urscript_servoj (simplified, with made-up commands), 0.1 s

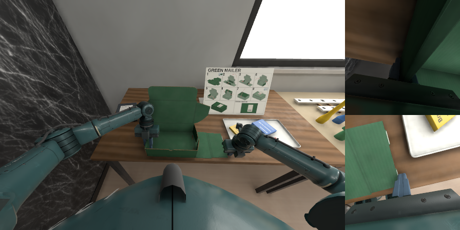R joints 20 56 -44 115 44 -85 48, 385 -291 14, 16 -7 -98, -5 -100 6, 0. L joints 56 25 -74 78 79 -100 49, 410 122 27, -41 1 -91, -5 -100 1, 13. Torso joints 413. Base. Head 0 45. Camera 108 -1 564, 71 0 -71, 0 -100 0
right: servoj([0.3575, 0.9689, -0.7619, 2.0124, 0.7651, -1.4789, 0.8335])
right: rq_move(255)
left: servoj([0.9854, 0.4309, -1.2892, 1.3680, 1.3738, -1.7507, 0.8520])
left: rq_move(225)
set_torso([0.413])
set_base([0.000, 0.000, 0.0000])
set_head([-0.0005, 0.7871])

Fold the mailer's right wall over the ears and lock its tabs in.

right: servoj([0.3736, 0.9757, -0.7391, 2.0425, 0.8123, -1.4995, 0.8400])
right: rq_move(254)
left: servoj([0.9695, 0.4054, -1.3015, 1.2929, 1.3992, -1.7674, 0.8141])
set_torso([0.412])
set_base([0.000, 0.000, 0.0002])
set_head([0.0014, 0.7862])
